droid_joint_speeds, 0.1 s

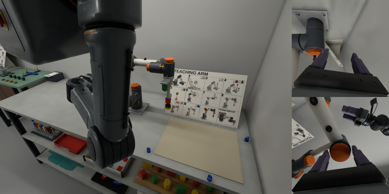R joints -14 8 -76 113 60 4 -2, 315 84 338, 97 25 -1, -24 94 25, 72. L joints 19 49 -30 93 -52 0 14, 517 223 218, 36 -66 -65, 93 24 27, 72. Torso joints 612. Base. Camera -170 -490 585, 66 55 -51, 62 -78 -5

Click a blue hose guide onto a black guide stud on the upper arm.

[-0.22, 0.17, -0.15, 0.14, 0.10, 0.23, -0.05, 0.24, -0.03, 0.00, 0.00, 0.02, 0.01, -0.01, 0.01, 0.24, 0.000, 0.000, 0.000, 0.00]
